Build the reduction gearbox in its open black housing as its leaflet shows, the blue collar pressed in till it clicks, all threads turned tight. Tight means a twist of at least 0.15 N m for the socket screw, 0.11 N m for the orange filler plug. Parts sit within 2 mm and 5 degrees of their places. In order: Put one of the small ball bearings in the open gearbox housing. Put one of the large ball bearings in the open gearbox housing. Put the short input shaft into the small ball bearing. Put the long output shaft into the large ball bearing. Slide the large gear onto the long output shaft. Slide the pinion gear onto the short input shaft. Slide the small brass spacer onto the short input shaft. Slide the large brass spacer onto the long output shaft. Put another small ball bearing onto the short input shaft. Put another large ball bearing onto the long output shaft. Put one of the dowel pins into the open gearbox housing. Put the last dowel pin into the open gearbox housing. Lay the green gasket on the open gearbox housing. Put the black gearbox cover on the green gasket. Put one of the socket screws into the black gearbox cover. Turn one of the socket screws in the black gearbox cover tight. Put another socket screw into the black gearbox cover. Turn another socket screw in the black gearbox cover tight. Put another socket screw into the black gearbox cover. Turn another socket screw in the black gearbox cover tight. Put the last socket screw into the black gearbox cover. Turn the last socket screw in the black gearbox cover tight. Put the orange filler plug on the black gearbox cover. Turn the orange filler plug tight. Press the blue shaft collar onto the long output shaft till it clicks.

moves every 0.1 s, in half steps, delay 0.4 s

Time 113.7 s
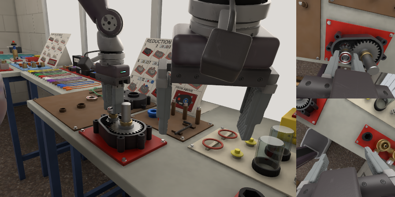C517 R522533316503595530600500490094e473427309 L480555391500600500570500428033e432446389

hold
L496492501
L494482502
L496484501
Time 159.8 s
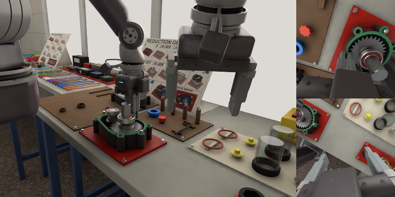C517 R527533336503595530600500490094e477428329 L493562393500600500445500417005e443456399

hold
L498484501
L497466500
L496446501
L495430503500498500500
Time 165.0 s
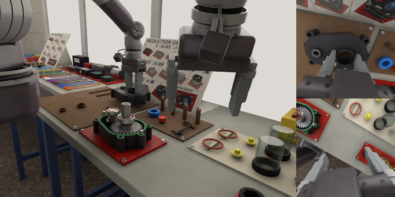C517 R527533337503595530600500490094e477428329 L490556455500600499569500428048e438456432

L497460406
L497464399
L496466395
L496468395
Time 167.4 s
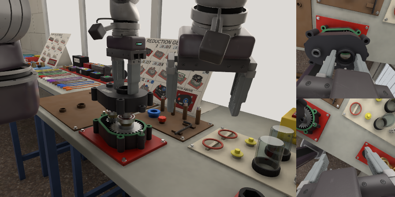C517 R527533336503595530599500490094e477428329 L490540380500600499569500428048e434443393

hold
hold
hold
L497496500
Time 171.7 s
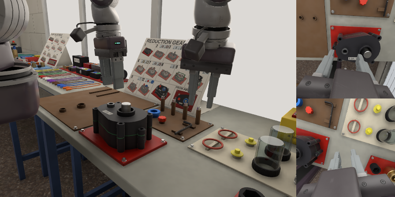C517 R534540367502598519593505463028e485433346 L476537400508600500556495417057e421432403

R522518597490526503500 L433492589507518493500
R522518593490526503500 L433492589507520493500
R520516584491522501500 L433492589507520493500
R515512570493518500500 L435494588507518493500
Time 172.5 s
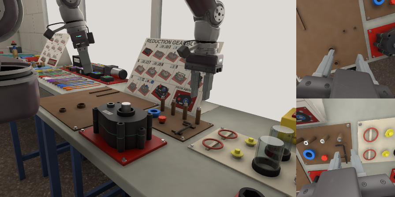C517 R544549406500600502573501432028e496452373 L449535438523597502528495404057e397424417

L463496548508510497500e488500518
L474496533503506498500e491504511
L486498518e496504508
L495500506503500500500e501502504
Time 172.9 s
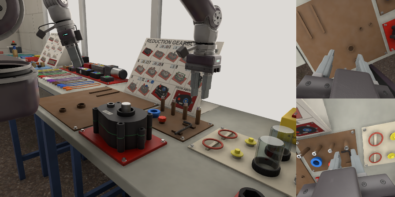C517 R545550411500600500570500429028e497455377 L436533455528596503515498401057e391423422

Le503500500
hold
hold
L497498500
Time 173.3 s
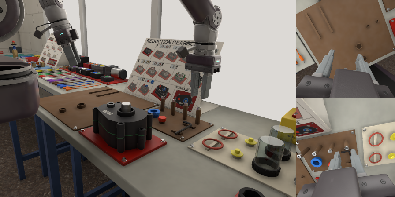C517 R545550411500600501570500429028e497455377 L433533460530595503512500401057e389423423

R499504498
R500514497
R502526496497500500500
R502534496
R500534497
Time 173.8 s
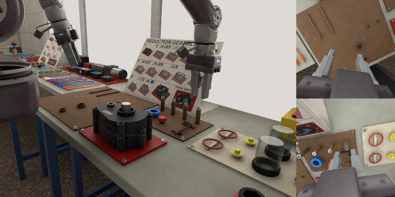C517 R546550411500600501570500429028e497456377 L433533460529595504512500401057e389423423

R499528498
R499516498
R497506500
hold
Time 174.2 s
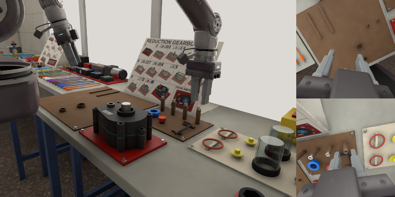C517 R546556411500600499570500429028e499460378 L433533460529595504512500401057e389423423

hold
R499498498500500500473
hold
hold
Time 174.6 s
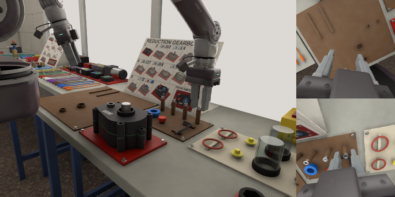C517 R546560411500600500570500429028e499462378 L433533460529595504512500401057e389423423

hold
hold
hold
hold
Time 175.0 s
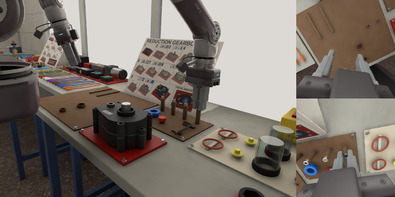C517 R546560411500600499570500429012e499462378 L433533460529595504512500401057e389423423

hold
R499496498
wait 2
R498498497
hold
R499496498
R499488498
R499478498
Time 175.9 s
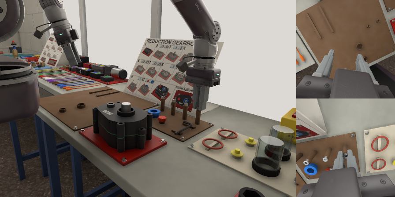C517 R546560411500600499570500429012e499462378 L433533460529595504512500401057e389423423

R497462500
R496448498
R496434498
R493426493
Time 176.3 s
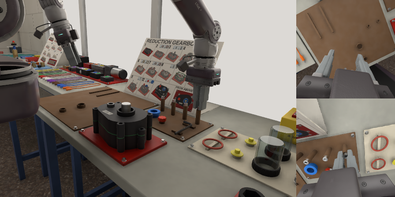C517 R546558411500600500570500429012e499460378 L433533460529595504512500401057e389423423

R468432476
R442448456
R424468441
R416484434
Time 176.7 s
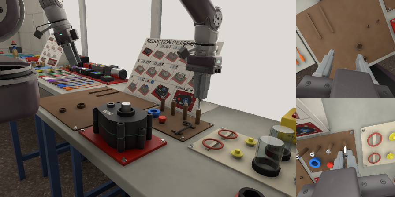C517 R546546410501600500570499429012e495452375 L433533460529595504512500401057e389423423

R415490433
R416492434
R414492434
R413492432
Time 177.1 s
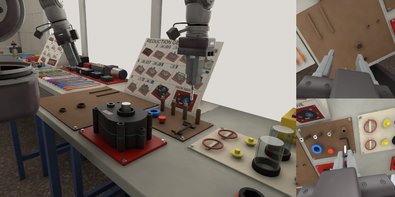C517 R533537400501600500570499429012e484437367 L433533460529596504512500401057e389423423

R414492434
R415492433
R419494435
R423498440
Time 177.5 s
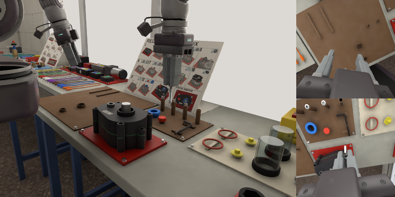C517 R515535386501600500570499429012e471427357 L433533460529596504512500401057e389423424

R436508452
R452518463
R472526478
R489526491
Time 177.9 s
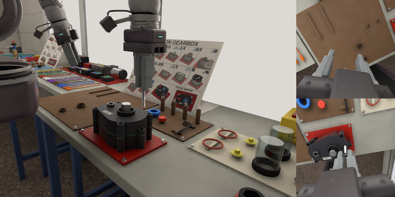C517 R497533372501600500570499429012e458421348 L433533460529596504512500401057e390423424

R498516497
hold
hold
hold
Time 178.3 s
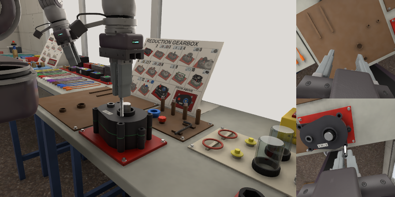C517 R489538365500600499570499429012e457421347 L433533460530595504512500401057e389423424

L499500498
L499504498
Re492506496 L500508500e500510500
hold
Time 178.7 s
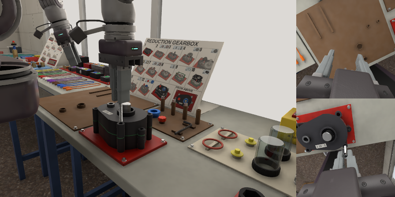C517 R489539365500600499570499429012e457422347 L433533460529595504512500401057e389423424

L499500498
hold
hold
hold
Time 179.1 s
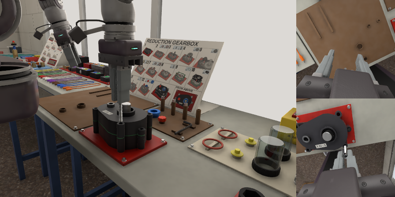C517 R489539365500600499570499429012e456422346 L433535460529596504512500401057e390425424

hold
R498502501
R498504504
R498504504e510500507
R498506501e513498508 Le501498502
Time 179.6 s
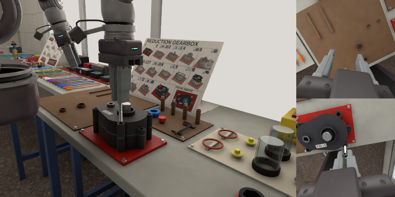C517 R489539365500600499570499429012e456422346 L433534460529595504512500401057e390425424

R499508498
R499508498500490500500
R499508498500456500500
R499508498500424500500
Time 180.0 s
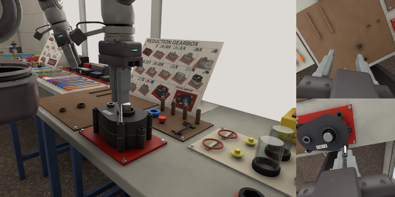C517 R488540366500600499570499429012e458422348 L433534460529595504512500401057e390424424

R499510498500414500500
R499510498500412500500
R499510498500412500500
R498510501499414498500
